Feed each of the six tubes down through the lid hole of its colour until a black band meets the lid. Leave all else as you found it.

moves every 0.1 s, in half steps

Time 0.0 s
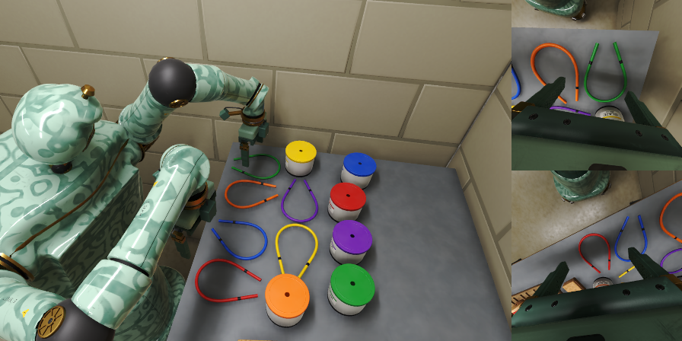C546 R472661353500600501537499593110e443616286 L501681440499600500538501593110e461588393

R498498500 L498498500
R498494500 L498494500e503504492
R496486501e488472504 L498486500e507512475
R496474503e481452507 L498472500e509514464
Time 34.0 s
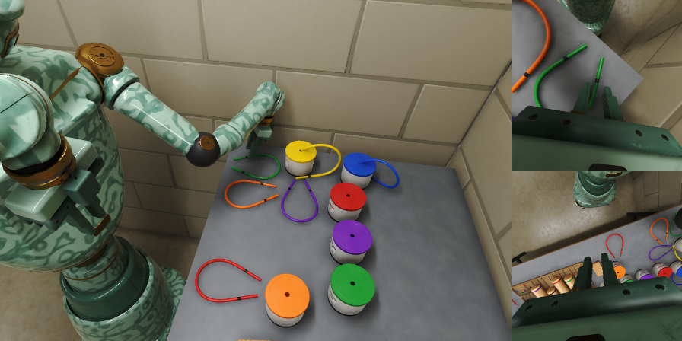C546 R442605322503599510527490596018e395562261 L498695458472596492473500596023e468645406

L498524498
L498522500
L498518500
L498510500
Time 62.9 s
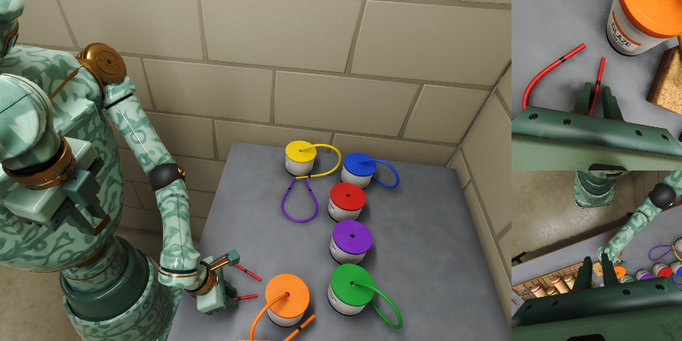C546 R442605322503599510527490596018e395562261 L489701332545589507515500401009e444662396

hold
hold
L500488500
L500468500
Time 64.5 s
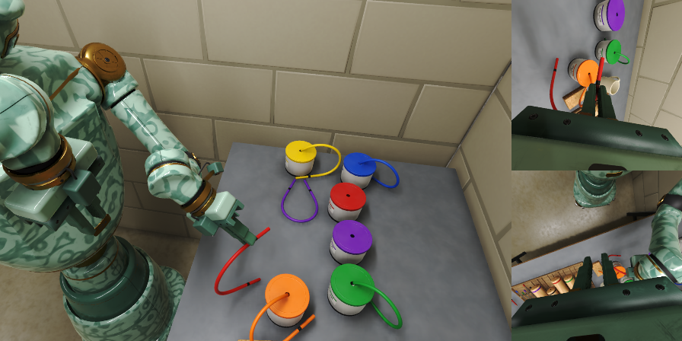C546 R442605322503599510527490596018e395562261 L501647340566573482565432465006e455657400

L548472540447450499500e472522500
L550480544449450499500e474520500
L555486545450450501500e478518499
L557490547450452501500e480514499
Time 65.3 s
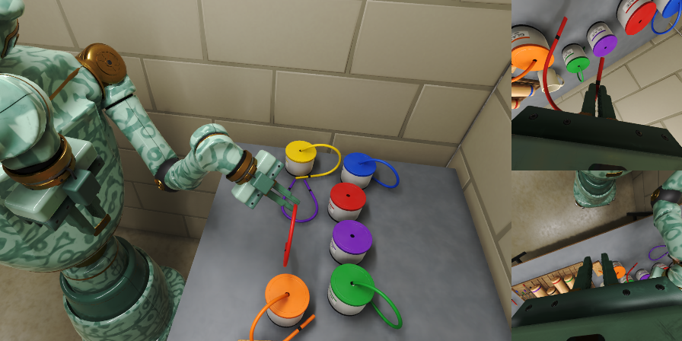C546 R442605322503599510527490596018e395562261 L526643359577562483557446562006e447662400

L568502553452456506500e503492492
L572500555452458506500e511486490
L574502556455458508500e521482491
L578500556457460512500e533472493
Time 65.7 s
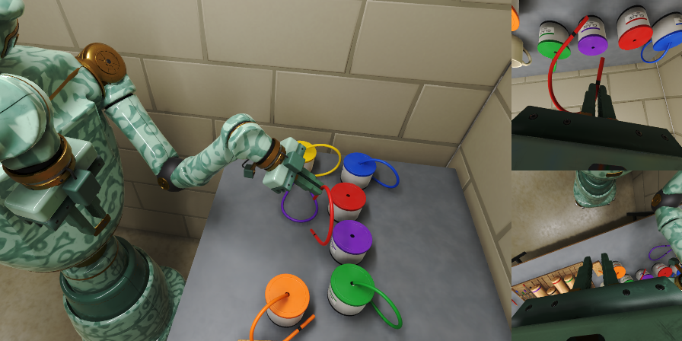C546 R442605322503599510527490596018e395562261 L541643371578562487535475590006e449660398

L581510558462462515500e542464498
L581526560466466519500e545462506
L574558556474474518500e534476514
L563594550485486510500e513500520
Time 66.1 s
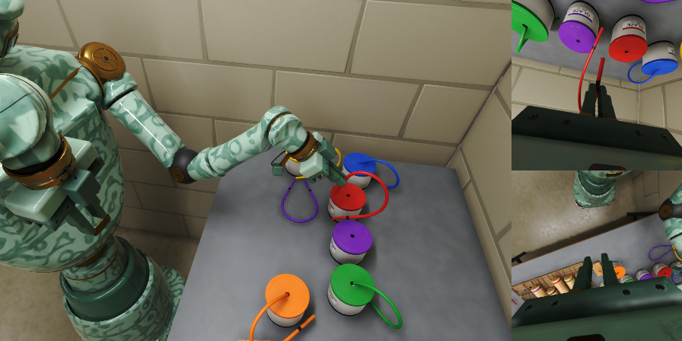C546 R442605322503599510527490596018e395562261 L558652383572568490515499599006e458653399

L555596547495494505500e508510527
L553564551e520498528
L547528546e524484515
L532510530e516482502
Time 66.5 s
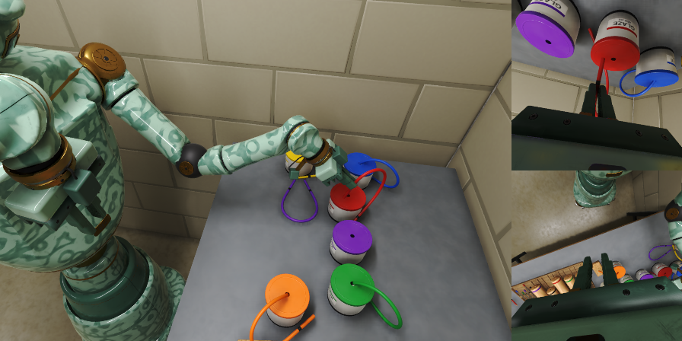C546 R442605322503599510527490596018e395562261 L568664393571569490513501599006e461652403

L516502514e508488497
L505498505
L500498502
L500500502
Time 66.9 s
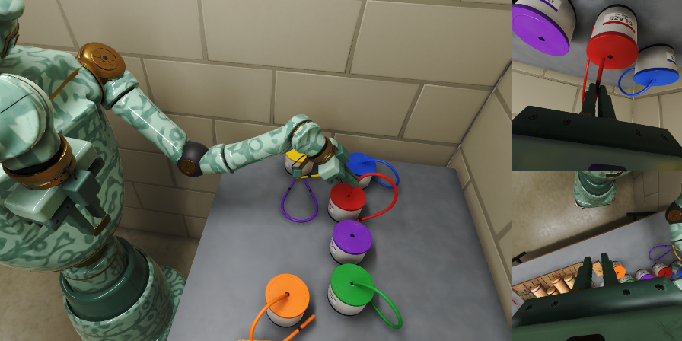C546 R442605322503599510527490596018e395562261 L570664394572569490513500599006e462651403

hold
hold
hold
hold
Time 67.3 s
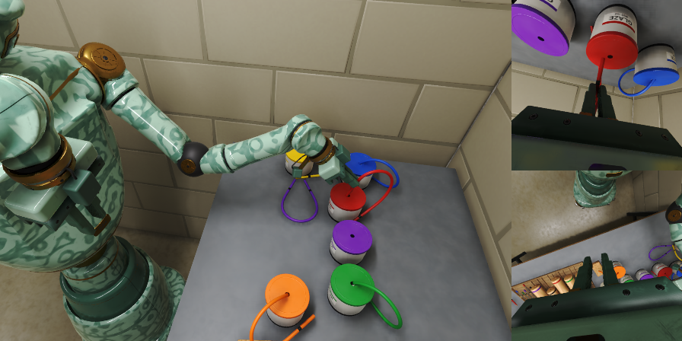C546 R442605322503599510527490596018e395562261 L570664394572569490513500599006e463651403

hold
hold
hold
hold
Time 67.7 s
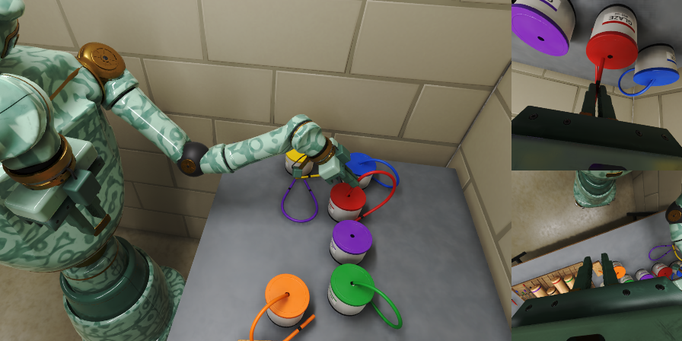C546 R442605322503599510527490596018e395562261 L570664394572569490513500599006e463651403

hold
hold
hold
hold
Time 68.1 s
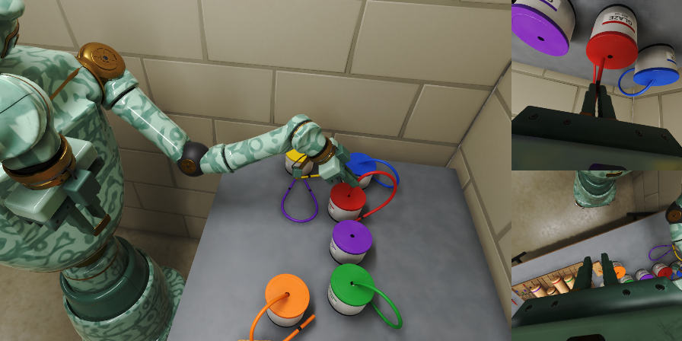C546 R442605322503599510527490596018e395562261 L570664394572569490513500599006e463651403

hold
hold
hold
hold
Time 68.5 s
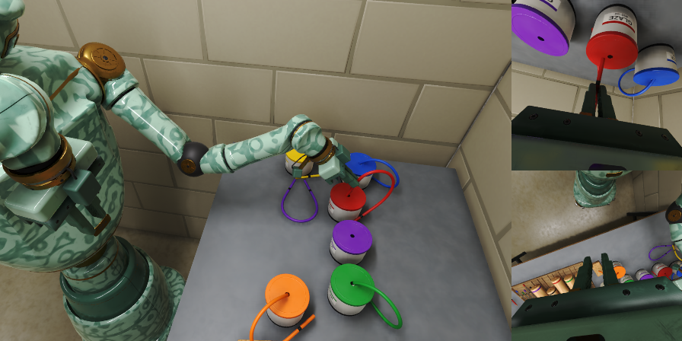C546 R442605322503599510527490596018e395562261 L570664394572569490513500599006e463651403

hold
L503498504
L505500507
L507500509
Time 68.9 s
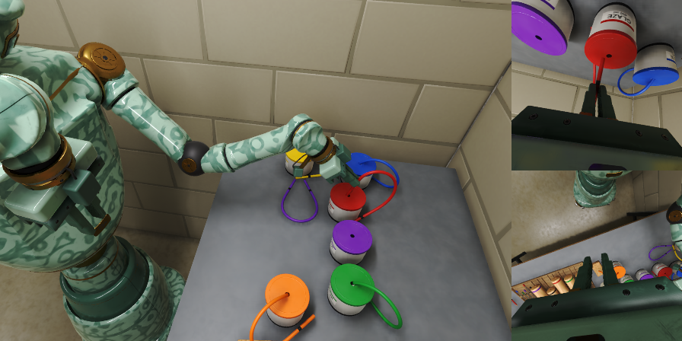C546 R442605322503599510527490596018e395562261 L571665395571569490513500599006e463650403

L507500507
L507500505
L505502505e501494496
L505502507e501492490
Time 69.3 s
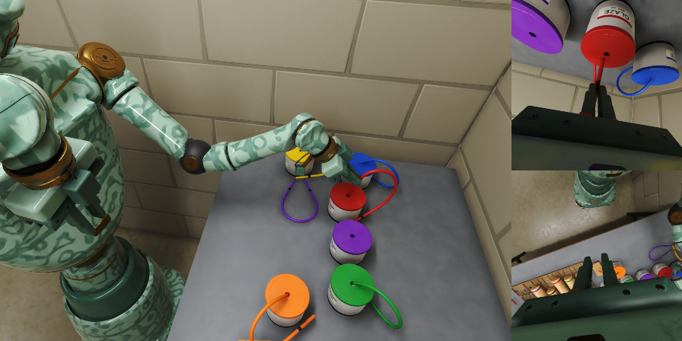C546 R442605322503599510527490596018e395562261 L572665397572569490513500599006e464649404

L505502505e501492490
L505504503
L503504504
L501504504
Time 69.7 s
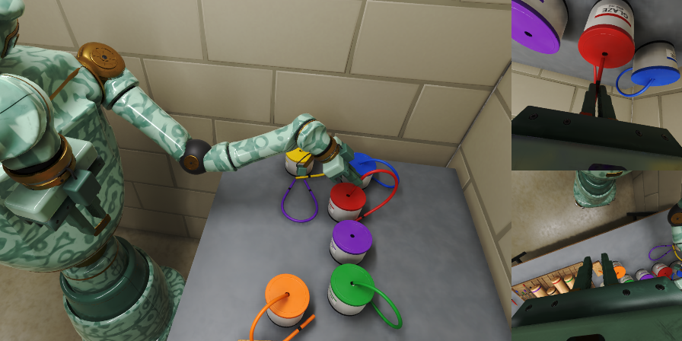C546 R442605322503599510527490596018e395562261 L573666397571569490513500599006e464648403

L499506504
L496508503
L496510501
L496510499
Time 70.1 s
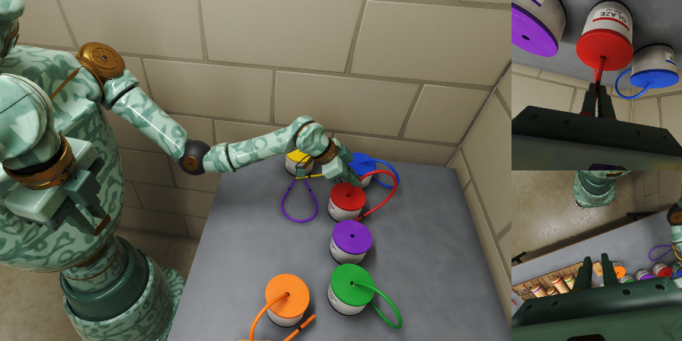C546 R442605322503599510527490596018e395562261 L573668398572569490513500599006e464649403

L496510501
L496510501
L496510501500500502500
L498508500501500504500
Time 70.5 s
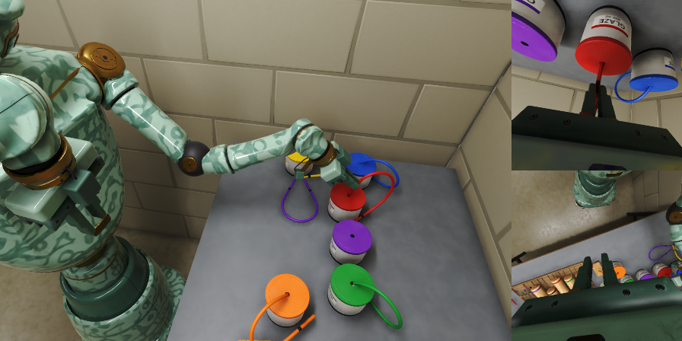C546 R442605322503599510527490596018e395562261 L572671398571570490513500599006e463650403

L500508500501500506500
L498510500501500508500
L498510500501500508500
L498510500501500508500
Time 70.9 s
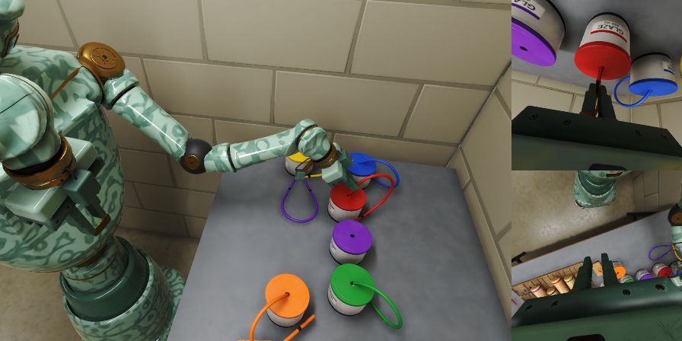C546 R442605322503599510527490596018e395562261 L572673398567574491513500599006e464648403

L498508500501500508500
L498508500501500508500
L496510501501500508500
L496510501501500508500
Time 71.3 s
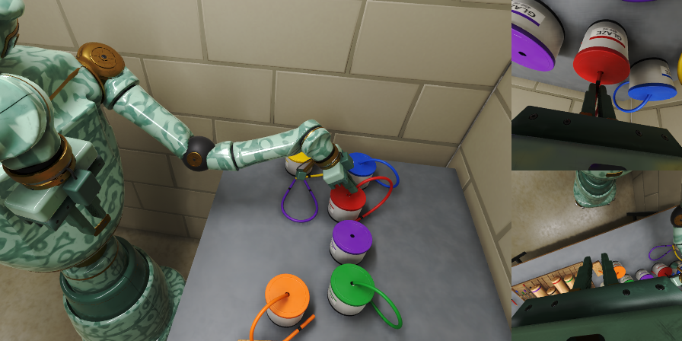C546 R442605322503599510527490596018e395562261 L572675398562578492513500599006e466646404

L496508501501500508500
L496508501501500508500
L496510501501500506500
L496508503501500506500
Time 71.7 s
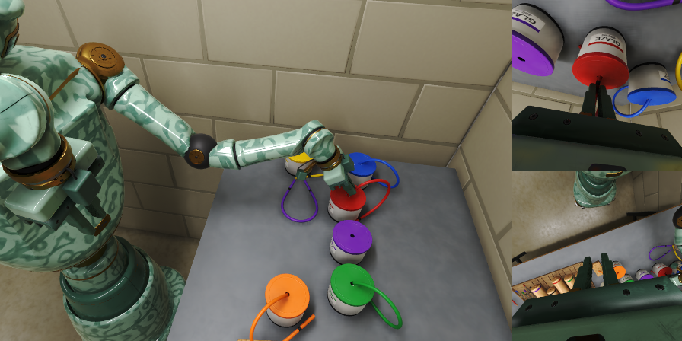C546 R442605322503599510527490596018e395562261 L571677398558581492513500599006e468645404

L496508503501500508500
L496508501501500508500
L496508499501500508500
L498506498502500512500
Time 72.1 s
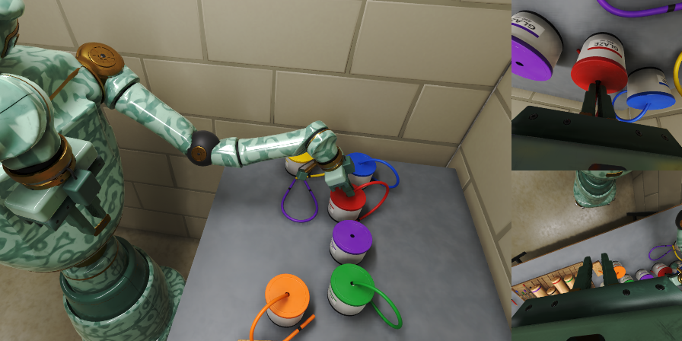C546 R442605322503599510527490596018e395562261 L570679398553584493513500599006e469643405

L498502500502502516500
L500498500502502512500
L500498500501500504500
L498498500
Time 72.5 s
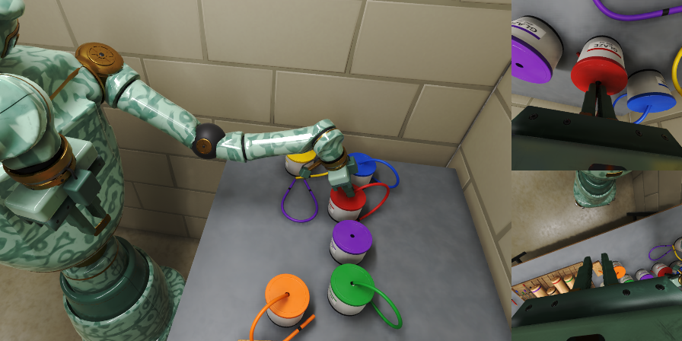C546 R442605322503599510527490596018e395562261 L571679398547588494513500599006e473638407

hold
hold
L498500500500500500517
hold
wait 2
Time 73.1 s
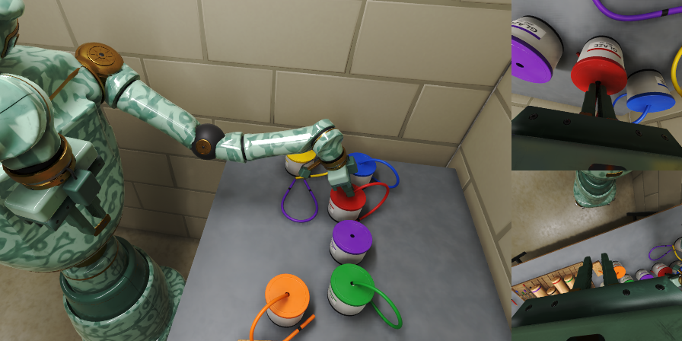C546 R442605322503599510527490596018e395562261 L570679398548588494513500599009e473638407

hold
hold
L500498500
L496492501
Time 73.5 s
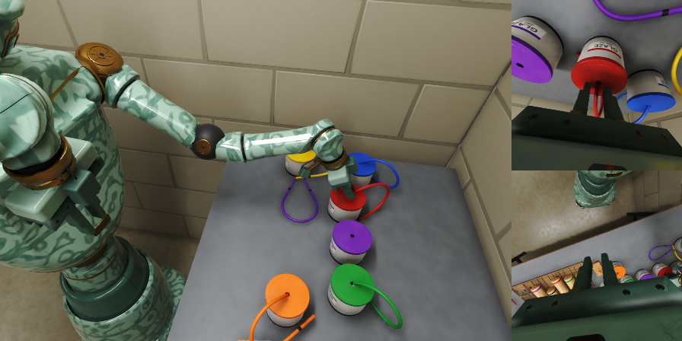C546 R442605322503599510527490596018e395562261 L570679398548588494513500599023e473638406

L490480503500502500500
L475460509506508501500
L460444516514518500500e484528500
L446452521526532500500e479540511
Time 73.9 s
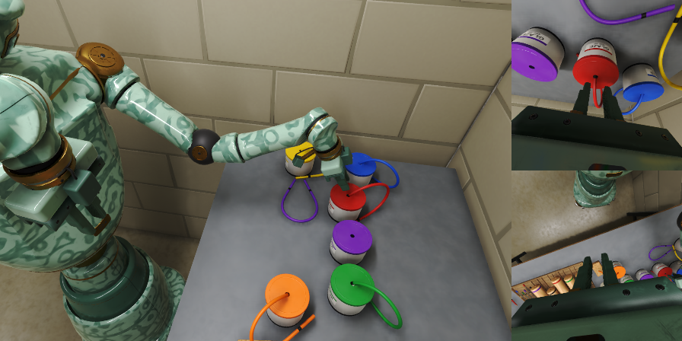C546 R442605322503599510527490596018e395562261 L564670400547588495522493597023e470642406

L439474526537544503500e479544523
L441498528541552506500e480544531
L447516527544556510500e481540537
L451528525542560512500e484538543
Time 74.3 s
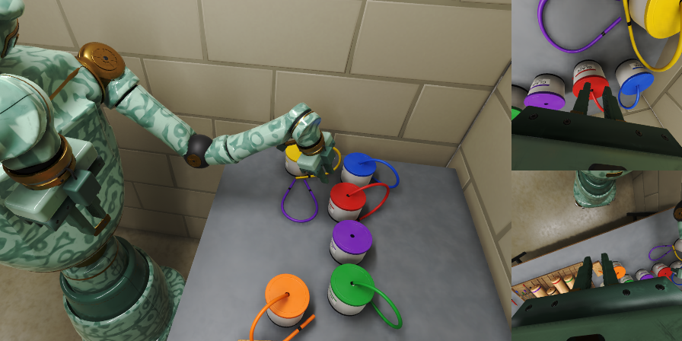C546 R442605322503599510527490596018e395562261 L553671405543590505557469576023e465652412

L455532522540560515500e484532545
L458538518539560517500e488526544
L459538514539562519500e490520544
L461538511535562521500e494514543
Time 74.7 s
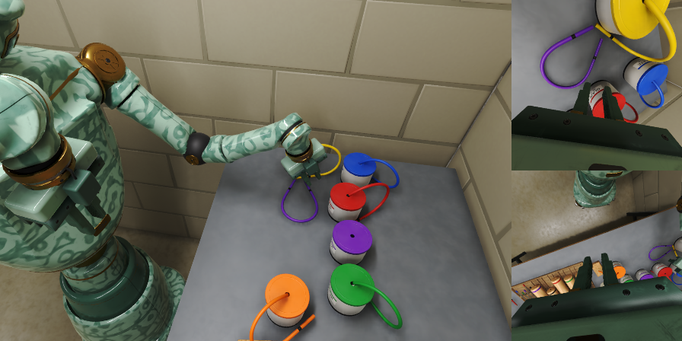C546 R442605322503599510527490596018e395562261 L544678408536592513586462533023e462658420

L461536511534562524500e496508543
L462532515534560524500e500504546
L462526519536560525500
L461520524536558527500
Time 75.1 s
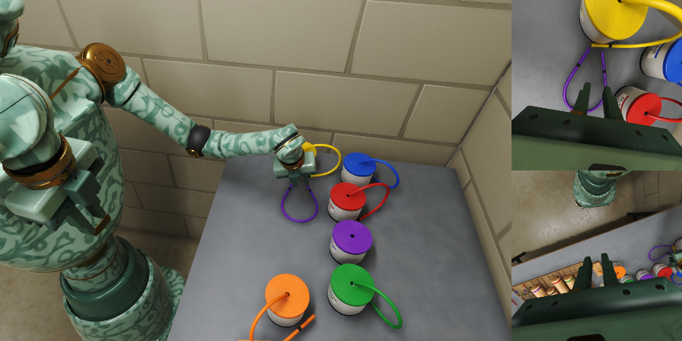C546 R442605322503599510527490596018e395562261 L536685412527594523596477484023e462659430

L457518528536556527500
L462530529532546524500
L469544526525536521500
L482540517514520514500e492506515
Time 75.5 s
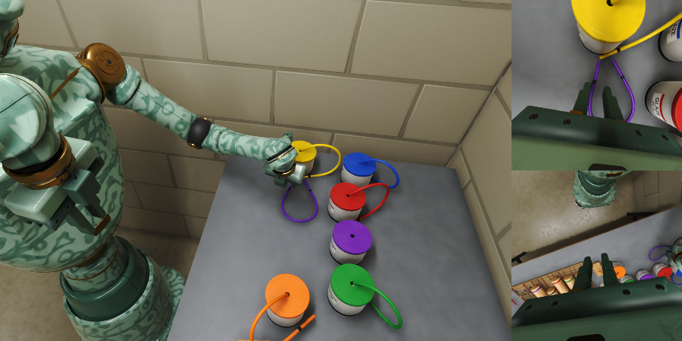C546 R442605322503599510527490596018e395562261 L528692417520591535588499452023e461659439

L493526507505508505500
L498512502
L500504500
L500500500
